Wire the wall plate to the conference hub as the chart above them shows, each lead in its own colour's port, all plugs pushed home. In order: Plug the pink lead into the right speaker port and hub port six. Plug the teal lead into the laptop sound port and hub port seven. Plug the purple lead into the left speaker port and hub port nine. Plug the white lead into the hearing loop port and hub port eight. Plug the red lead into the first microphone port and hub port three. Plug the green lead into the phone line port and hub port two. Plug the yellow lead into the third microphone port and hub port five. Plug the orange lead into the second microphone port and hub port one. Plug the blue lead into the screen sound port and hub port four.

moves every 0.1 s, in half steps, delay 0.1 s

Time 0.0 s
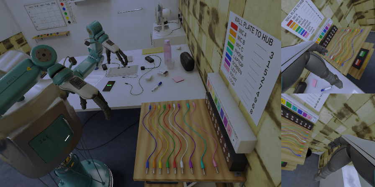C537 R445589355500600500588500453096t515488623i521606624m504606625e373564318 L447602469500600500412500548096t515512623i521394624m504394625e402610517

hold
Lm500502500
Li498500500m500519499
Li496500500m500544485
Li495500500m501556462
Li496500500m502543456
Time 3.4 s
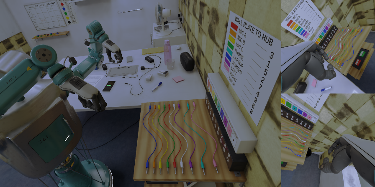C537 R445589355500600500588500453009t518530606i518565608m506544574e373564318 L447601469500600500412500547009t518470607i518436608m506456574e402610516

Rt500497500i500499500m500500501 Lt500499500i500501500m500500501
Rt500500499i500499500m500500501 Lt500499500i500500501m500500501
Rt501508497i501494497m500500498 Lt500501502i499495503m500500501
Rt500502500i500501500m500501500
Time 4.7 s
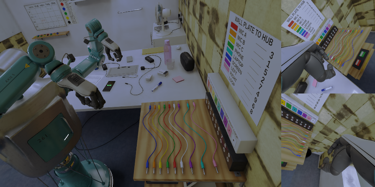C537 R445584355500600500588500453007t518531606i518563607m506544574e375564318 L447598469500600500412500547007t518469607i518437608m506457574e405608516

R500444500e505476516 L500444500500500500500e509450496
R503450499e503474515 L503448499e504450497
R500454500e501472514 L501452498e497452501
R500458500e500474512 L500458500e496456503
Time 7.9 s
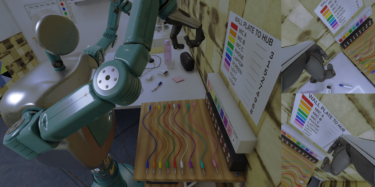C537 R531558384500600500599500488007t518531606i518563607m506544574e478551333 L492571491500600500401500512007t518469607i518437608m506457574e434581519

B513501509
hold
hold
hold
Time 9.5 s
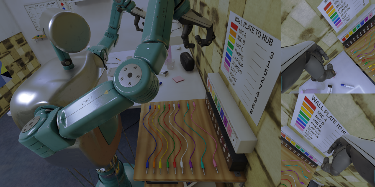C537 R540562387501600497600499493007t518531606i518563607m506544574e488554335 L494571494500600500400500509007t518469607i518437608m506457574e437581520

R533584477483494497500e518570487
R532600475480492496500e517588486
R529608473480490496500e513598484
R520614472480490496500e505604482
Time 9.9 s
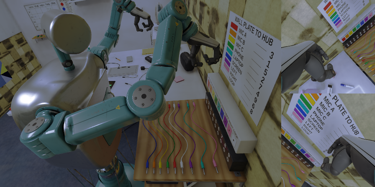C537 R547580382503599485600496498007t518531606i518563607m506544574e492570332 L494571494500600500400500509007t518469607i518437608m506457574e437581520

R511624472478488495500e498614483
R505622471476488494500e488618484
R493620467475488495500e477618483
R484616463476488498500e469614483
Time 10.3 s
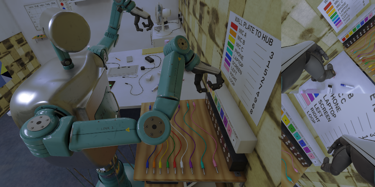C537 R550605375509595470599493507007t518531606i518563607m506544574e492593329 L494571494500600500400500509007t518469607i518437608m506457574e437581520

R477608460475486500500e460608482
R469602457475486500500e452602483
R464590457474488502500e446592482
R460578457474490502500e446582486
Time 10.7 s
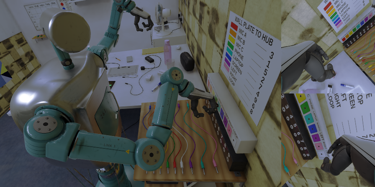C537 R545628366514588455598494519007t518531606i518563607m506544574e484617325 L494571494500600500400500509007t518469607i518437608m506457574e437581520

R461566460476492503500e446570486
R462556465478494502500e449556488
R466544470482496504500e455544491
R471532477485496503500e464534494
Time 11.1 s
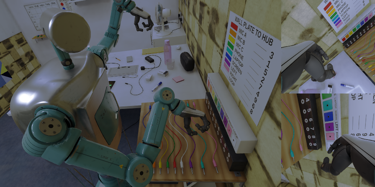C537 R537643357517579441597499526007t518531606i518563607m506544574e472632321 L494571494500600500400500509007t518469607i518437608m506457574e437581520

R479522484490496501500e475522495
R489512491495498502500e486512497
hold
R500500500
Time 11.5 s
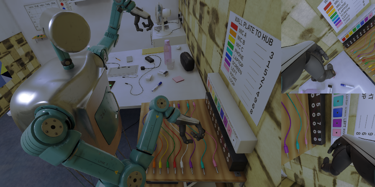C537 R532648353517574435596502528007t518531606i518563607m506544574e466638320 L494571494500600500400500509007t518469607i518437608m506457574e437581520

hold
hold
R504500500 L510514494499500497500
R512500500 L520532488499500493500
R519500499 L536556481502502488500
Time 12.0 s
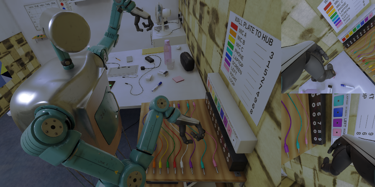C537 R533648353517574435596503528007t518531606i518563607m506544574e466637320 L495572493501600500400501509007t518469607i518437608m506457574e437582520

R523500497 L549572474503502483500
R527500497 L557586468501500482500
R531502497 L561594465500500479500
R538506498 L563598464501502478500
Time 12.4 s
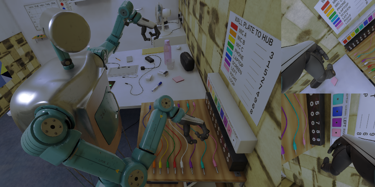C537 R537648352517574435596503528007t518531606i518563607m506544574e468636321 L505586488511599501401511509007t518469607i518437608m506457574e435593519

R542510498 L565600465503502479500
R543516497 L566600463503500481500e481530494
R544524495 L566600463503500481500
R540534495 L563600464505498482500
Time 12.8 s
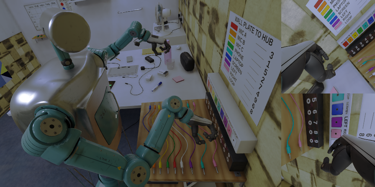C537 R546650352516574435596503528007t518531606i518563607m506544574e471633323 L519607480526597503404525510007t518469607i518437608m506457574e431603517

R533542498 L563598464506498485500
R523540499 L556588469506498490500
R516536500 L549576477507496492500e542524487
R510538499 L548574479508496493500e543578464
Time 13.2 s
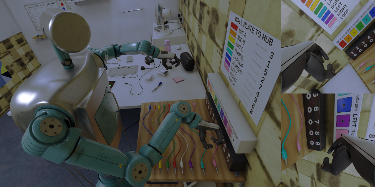C537 R553658351516574435596503528007t518531606i518563607m506544574e472633324 L533628473535593507407534511007t518469607i518437608m506457574e436601517

R509544500 L556584469512496495500e550606443
R509552500 L561596465518494501500
R508552498 L564602463525490509500
R505552498 L561602465530488517500
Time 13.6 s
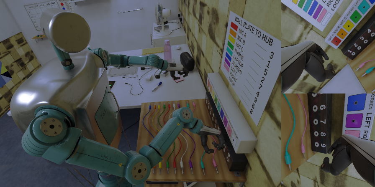C537 R555667351517574435596503528007t518531606i518563607m506544574e471634326 L544645467537592517407535511007t518469607i518437608m506457574e446620506

R507548499 L551590469537488525500
R506542501 L543578476539488533500
R504536500 L536572481540490538500
R503534499e504494500 L530570483540494538500
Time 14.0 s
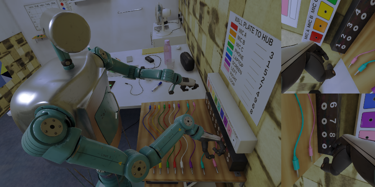C537 R557677351517574435596503528007t518531606i518563607m506544574e470634328 L555665461518589542402516509007t518469607i518437608m506457574e463632486

R500528500e508490498 L528570483535496536500
R501522498e505492498 L524566486529498530500
R500516500e503498502 L514556492519500520500
R500512500 L505542498509502509500
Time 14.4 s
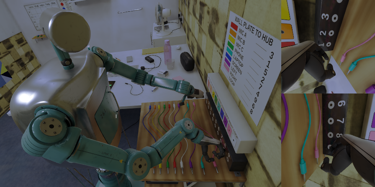C537 R557683350517574435596503528007t518531606i518563607m506544574e471633329 L560679458494576564401487506007t518469607i518437608m506457574e478632468

L502524501503500504500
hold
hold
hold
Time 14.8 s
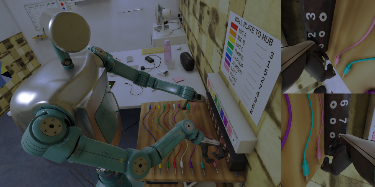C537 R557685351517574435596503528007t518531606i518563607m506544574e471633329 L561685458491573568402482506007t518469607i518437608m506457574e480632463

R499502502500502500500
R499506502500504500500 L496504503
R498508503500506500500 L495508504500498500500
R496508503498506499500e505494507 L495510504500496500500
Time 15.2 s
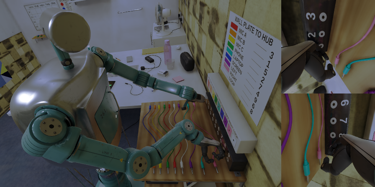C537 R557686351516574435596503527007t518531606i518563607m506544574e471633330 L561685458491573567402482506007t518469607i518437608m506457574e479632463

R497510501e508492502 L497512501
R501512498e507494499 L500512500
R503512499e504494500 L500512500
R500512500e504496500 L500512500
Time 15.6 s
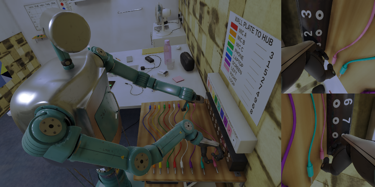C537 R557688351514574434597503524007t518531606i518563607m506544574e473632331 L560687459489573567402482504007t518469607i518437608m506457574e479632463

R499512502e504494500 L500512500
R500510500e504494500 L500510500
R500510500e503494502 L500510500
R500510500e503496502 L500510500
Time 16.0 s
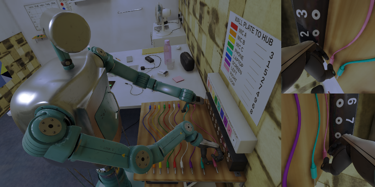C537 R557690351515574434597502524007t518531606i518563607m506544574e474631331 L560690459490573567402482504007t518469607i518437608m506457574e479633462

R500508500e503496502 L500508500
R500506500e504494500 L500506500
R502504501e504494500 L500504500
R500504500e505494498 L500504500
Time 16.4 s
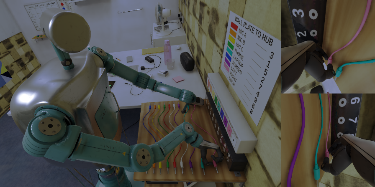C537 R557692351514574434597503524007t518531606i518563607m506544574e474629331 L560692459490573567402483504007t518469607i518437608m506457574e479633461

R499504502e504494497 L500504500
R500502500e503494499 L501504498
R500504500e503494499
Re504494500 L500504500
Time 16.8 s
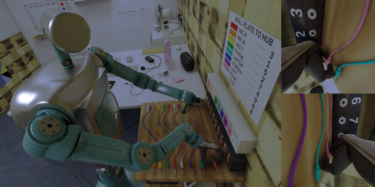C537 R557693351515574434597502524007t518531606i518563607m506544574e475628331 L560692459490573567402483504007t518469607i518437608m506457574e479633461

R500504500 L500506500
R500500500 L500500500
Ri500500501 Li500499500
hold
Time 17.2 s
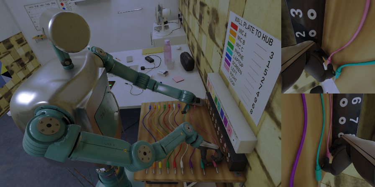C537 R557693351515574434597502524007t518531606i518563607m506544574e476628331 L560692459490573567402483504007t518469607i518437608m506457574e479633461

hold
hold
hold
R501502498502500501500 L504502500500498491500
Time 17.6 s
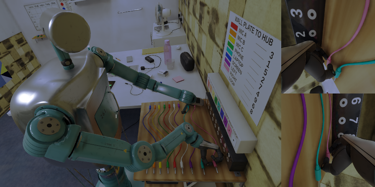C537 R557693351515574434597502524007t518531606i518563608m506544574e476628331 L560692459490573567402483504007t518469607i518437607m506457574e479633461

Ri499501500 L510502499500498484500
R498502499 L512502500500504479500
R498504499t500502500i500498500e505494498 L512504500499508481500
Rt500505500i500496500 L506506501500504488500
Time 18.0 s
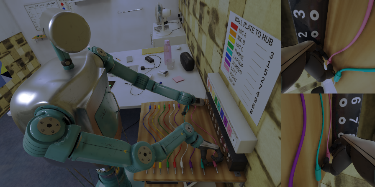C537 R556693351514574435597502524007t518531606i518563607m506544574e476628331 L562693459499574567400494505008t517469607i518437608m506457574e478634461

hold
Ri501495500 L500504500
Rt500498500i500499500
Rt501501499i501497499m500500499 Lt500495500i500504501
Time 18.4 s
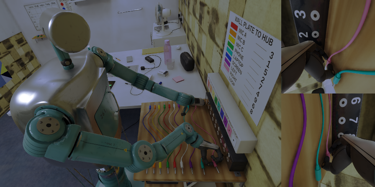C537 R557693351515574435597502524002t517535607i518560608m506543574e477627331 L563693459502574567400498506007t517469607i518437607m506457574e477635462

Rt501505497i501495497m500500497
Rt501507496i501493496 Li500505501
Rm500500497 Li501505500
Rt501507497i501493498m500500497 Lt500502499i500502499
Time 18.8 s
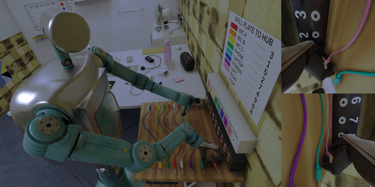C537 R556693351514574435597502524001t518535606i518559606m506543571e477627331 L563693459503574567400498506002t517465607i518440608m506457574e477635462

Rm500500497 Lt501499497i501504497m500500498
Rm500500497 Lt501495496i501507496m500500497
Rt501508496i501492497m500500497 Lt501493496m500500497
Lt500492497i501507497m500500497
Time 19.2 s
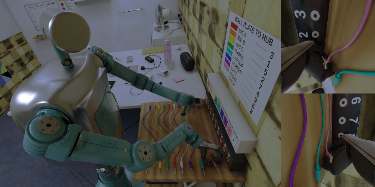C537 R556693351514574435597502524001t518535606i518559607m506544568e477627331 L563693459502574567400498506002t518466605i518442607m506457572e477635462

Rm500500497 Lt501492497m500500497
Lm500500497
Li502508497m500500497
Rm500501498
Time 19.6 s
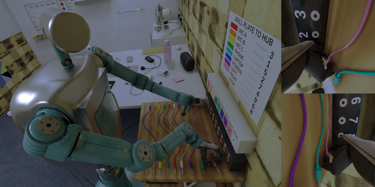C537 R556693351514574435597502524001t518535606i518558607m506544564e477627331 L563693459502574567400498506001t518465606i518441607m506457568e477635462

R501496498 L497494501500502500500m500500497
R501486498 L498476499
R501468503500498500500t501507496i501494497e510488474 L499452493499512502500t500493497i500507496m500500497
R500450509500492500500t501505498i501496498 L496432482501528503500t500496498i500505497m500499498
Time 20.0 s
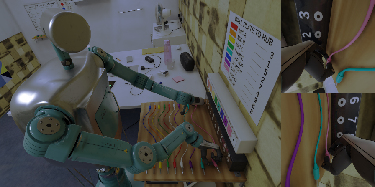C537 R557691351514575435597503524002t518534606i518558607m506545563e477627329 L563689458504574567400498508001t518465606i520442608m506457565e476635464

R498440515499480502500t501504498i501497499 L486426467501544503500t500496499i500504498m500499498
R496434523501468503500 L477426451500552504500t501495498i501505497
R493430526501462503500 L467430436500554504500t501494498i501506497m500499499
R488424521500462504500t500505498i500496498 L462430429500552504500t501493497i501507496e493474546
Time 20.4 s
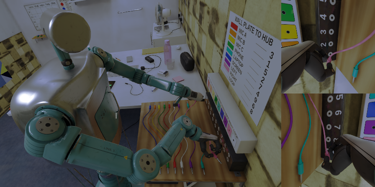C537 R556680354523575438593503538002t518534606i519558608m506545563e479624320 L561676452521575563406496535002t518466606i519442608m506456563e473633476

R481422517500464504500t500506497 L457430426500550504500i501508496
R479420513498464503500i501494497 L455432425500550504500t500492496i501509495
R477420508498466503500t501507496e508460445 L452436421502550505500
R477420508498466503500t501508496i501493497e509456448 L452440418503552504500
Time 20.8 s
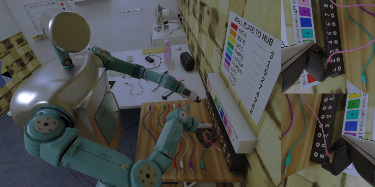C537 R553661359539575447576506564002t517534606i519558608m506545563e481618307 L552659433543575550430493571002t518466606i518442608m506455563e472628484

R476424507498464503500i501493496e504458452 L453452416503554504500
R473428508500462504500t501509496i501492496e498460453 L454462417501556503500
R473438508500460504500e496460454 L455476420500558504500
R475454509498458503500 L456490423503558504500
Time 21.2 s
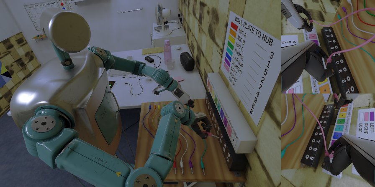C537 R548645361550576458556508583002t517535606i518558608m506545563e481609296 L542649415558575531463491593002t518465606i518442608m506455563e474623486

R476472507498458503500 L469512423503554504500
R476486505498458503500t501508496i501493497 L491540426503552504500t501493497i502507496
R486500508499458502500t501507496i501494497 L515566440501540503500t501492496i502508495
R501514510497460501500t501506497i501495498 L539584458500524500500
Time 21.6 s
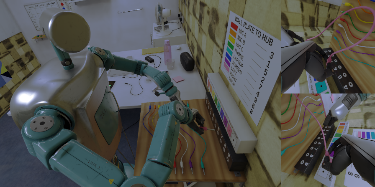C537 R543640363560576474527511596002t518535607i518558608m506545563e479603288 L537654399564576508502488599002t518465606i519442608m506455563e478622483

R524524511496468503500t501504498i501496498 L554592473500512500500t500491496i501509495
R551532512499482502500 L562592484
R562534512 L564588488
R558532507500498500500 L565580490
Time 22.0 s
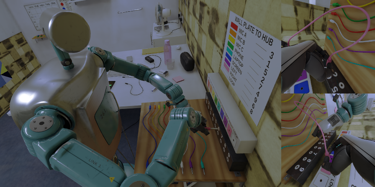C537 R550645366563576485508512599002t518534607i519558608m506545563e480601288 L549674393564577503510488599002t518465606i518442608m506455563e481625474

R545526502t501506497i501495498 L557562493
R533518498t500505497i500496498 L546542496
R520510497t500504498 L530522499
hold
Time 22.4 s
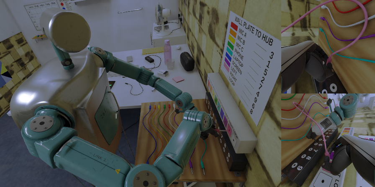C537 R559650366563576486508512599002t518534606i518558608m506545563e483603295 L560685391564576503510488599002t518465606i518442608m506455563e485626463

Rm500500501 L503502499t500494497i501507496
Lt500496498i501505497
R500500500
R503500499499498502500t501507497i501495498 L503500499t500494497i501507496m500500501
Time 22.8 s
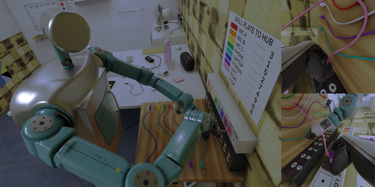C537 R559650366563576486508512599002t518534607i518558608m506545564e483603295 L561686391564576503510488599002t518466606i518442608m506455563e485626461

R505500498501496503500t501509495i501493496 L507498499500502500500t501492496i502509495
R507500499501494503500 L510498499
R507500499501494503500i501492496m500500499 L510500499502502501500t501491496
R507498499 L506500497m500500499
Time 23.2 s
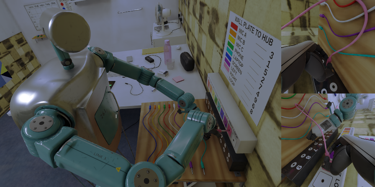C537 R560650366562577488504512599002t518534606i518558608m506545564e484602296 L562686391564576503511488599002t518466606i519442608m506455563e486625460

R504498500 L505500498
R504500500
R504500500 L504500500
hold
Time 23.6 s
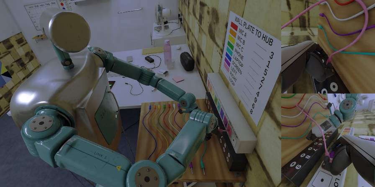C537 R561650366562578488504512599002t518534606i518558608m506545563e484602296 L563686391564577503511487599002t518465606i519442608m506455563e487625459

R504500500 L504500500
R505500498 L505498498
R507500499 L507498499
R507500499 L509500500
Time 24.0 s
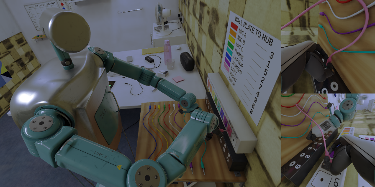C537 R562650366562578488504512599002t518534606i518558608m506545563e484602297 L564686390564577503511487599002t518465606i519442608m506455563e487624458

R507500499 L507502499
R507500499 L505500498
L504500497
R503500499 L503500499
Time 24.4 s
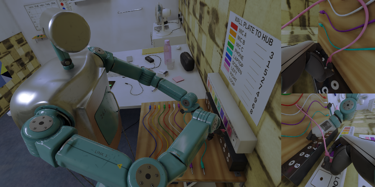C537 R564650366562578488504512599002t518534606i518558608m506545563e485602298 L566686390564577503511487599002t518465606i519442608m506455563e488624457

Rt501511494i502490495
Rt501513493i502489494
Rt502515492i503487493
Rt502517491i503486492
